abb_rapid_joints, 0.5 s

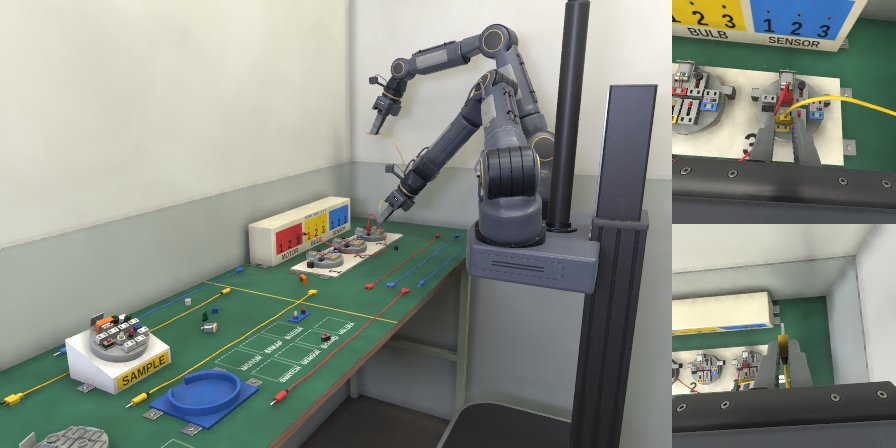R joints -25 26 -36 77 -1 51 -7, 603 -284 349, 46 0 -89, -1 -100 0, 10. L joints -73 79 -41 90 -18 11 74, 511 -143 81, 64 -2 -77, -2 -100 1, 18. Torso joints 535. Base. Camera -156 1398 483, 46 -85 -24, -88 -48 -1
T_ROB_R: MoveAbsJ [-25.2,26.3,-36.1,77.2,-1.3,51.3,-7.4], vmax, fine, tool0;
T_ROB_R: g_MoveTo 9.5;
T_ROB_L: MoveAbsJ [-72.7,78.7,-40.7,90.0,-17.9,11.3,73.9], vmax, fine, tool0;
T_ROB_L: g_MoveTo 17.7;
Set_torso [535.0];
Set_base [0.0,0.0,0.0];

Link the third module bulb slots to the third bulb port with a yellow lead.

T_ROB_R: MoveAbsJ [-25.3,26.3,-36.1,77.3,-1.4,51.2,-7.3], vmax, fine, tool0;
T_ROB_R: g_MoveTo 0.0;
T_ROB_L: MoveAbsJ [-72.6,80.2,-40.7,89.6,-17.5,10.4,74.3], vmax, fine, tool0;
T_ROB_L: g_MoveTo 0.5;
Set_base [-0.1,0.0,0.0];
